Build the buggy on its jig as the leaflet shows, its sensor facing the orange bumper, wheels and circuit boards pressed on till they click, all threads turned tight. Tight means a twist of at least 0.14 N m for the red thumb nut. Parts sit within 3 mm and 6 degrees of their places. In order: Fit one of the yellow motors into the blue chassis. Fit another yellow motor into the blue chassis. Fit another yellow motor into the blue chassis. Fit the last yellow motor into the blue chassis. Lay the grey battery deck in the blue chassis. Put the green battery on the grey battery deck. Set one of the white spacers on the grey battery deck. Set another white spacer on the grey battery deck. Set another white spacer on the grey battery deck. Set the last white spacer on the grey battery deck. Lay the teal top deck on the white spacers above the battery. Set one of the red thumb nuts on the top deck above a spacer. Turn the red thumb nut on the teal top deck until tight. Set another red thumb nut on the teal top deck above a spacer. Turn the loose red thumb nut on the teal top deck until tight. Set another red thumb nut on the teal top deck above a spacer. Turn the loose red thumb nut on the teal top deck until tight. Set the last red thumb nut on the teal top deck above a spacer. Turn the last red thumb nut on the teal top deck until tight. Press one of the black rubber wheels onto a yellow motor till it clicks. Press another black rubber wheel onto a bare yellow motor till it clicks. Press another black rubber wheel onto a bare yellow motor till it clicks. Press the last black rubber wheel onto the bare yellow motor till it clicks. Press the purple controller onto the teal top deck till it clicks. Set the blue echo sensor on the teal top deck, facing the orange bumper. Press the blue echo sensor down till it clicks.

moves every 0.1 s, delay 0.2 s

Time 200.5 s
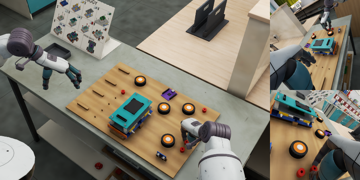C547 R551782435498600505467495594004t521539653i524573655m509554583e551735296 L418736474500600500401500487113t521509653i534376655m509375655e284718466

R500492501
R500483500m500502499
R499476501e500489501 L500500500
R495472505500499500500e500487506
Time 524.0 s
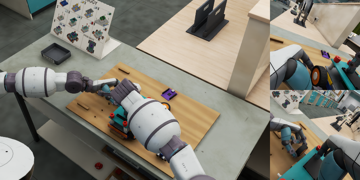C547 R490761466501600503531496595048t521511653i521604654m509554592e544717341 L482781492569551448440498420030t522477653i522408654m509444579e316746480

Rt500502500m500500496
Rt500501501i501498501
Rt500500501i501498501
Rt500499500i501499501m500500501
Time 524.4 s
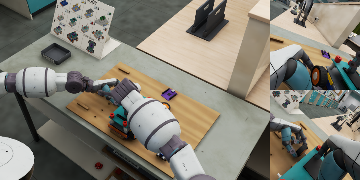C547 R490761466501600503530497595045t521514653i520604654m509554587e543717341 L482782492569551448440498420030t522477653i522408654m509444579e316746480

Rm500500502 L501502501
Rm500500503 L501501500
L502501500
Rm500500502 L503501500
L504502499
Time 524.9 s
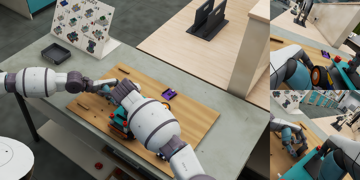C547 R490760466501600503530497595045t521514653i520604654m509554588e543717341 L482781492569551448440498420030t522477653i522408654m509444579e316746480

Rm500500501 L505502498
Rm500500501 L506502498
Rt500498500 L506502498
L505502499
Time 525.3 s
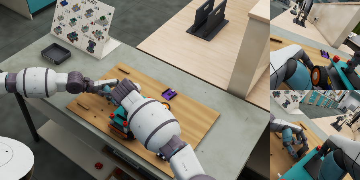C547 R490761466501600503530497595045t521514653i520604654m509554590e543717341 L483781491569551448440498420030t522477653i522408654m509444579e317746480

Ri501500500 L504502499
L503502500
R501516500
hold
